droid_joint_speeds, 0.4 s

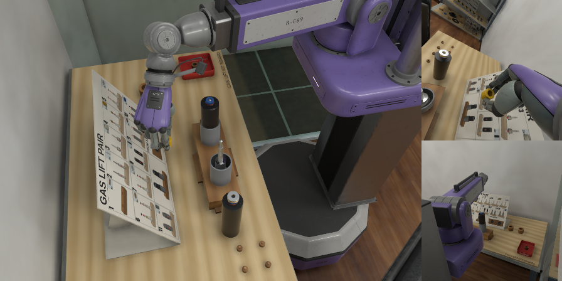R joints -13 93 20 31 -72 -59, 566 223 1005, 0 0 -100, 38 92 0, 18, tips 16 29 122, 24 63 123, 6 61 122, -8 29 66, -17 31 58. Torso joints 680. Base. Camera 567 778 1709, -12 -60 -79, -98 20 -1

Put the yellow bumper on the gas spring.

[0.00, 0.00, -0.004, 0.00, 0.00, 0.00, 0.97, -0.004, -0.001, 0.000, 0.000, 0.000, 0.000, 0.000, 0.000, 0.000, 0.000, 0.000, 0.000, 0.000, 0.000, 0.000, 0.000, -0.089, 0.000, 0.000]
